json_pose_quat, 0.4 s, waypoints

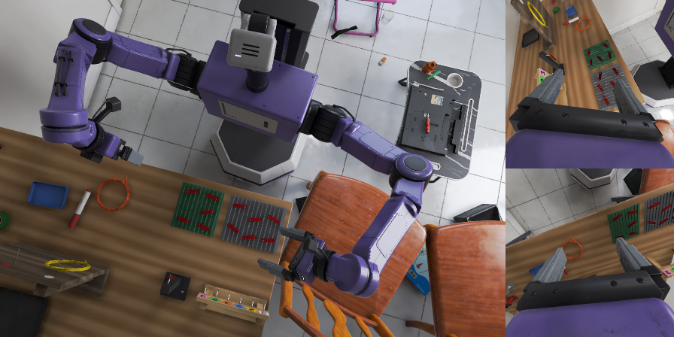R 394 -244 1067, 2 12 -99, 3 99 12, 94. L 478 204 1043, 6 -81 -59, -86 25 -44, 94. Base. Camera 434 132 1866, -15 -6 -99, -35 94 0
{"right": {"position": [0.394, -0.244, 1.067], "rotation": [0.007, 0.017, 0.998, 0.062], "gripper": 0.094}, "left": {"position": [0.478, 0.204, 1.043], "rotation": [0.204, 0.457, -0.764, 0.407], "gripper": 0.094}, "base": [0.000, 0.000, 0.000]}

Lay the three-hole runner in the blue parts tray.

{"right": {"position": [0.436, -0.201, 1.029], "rotation": [0.001, 0.108, 0.962, 0.251], "gripper": 0.091}}
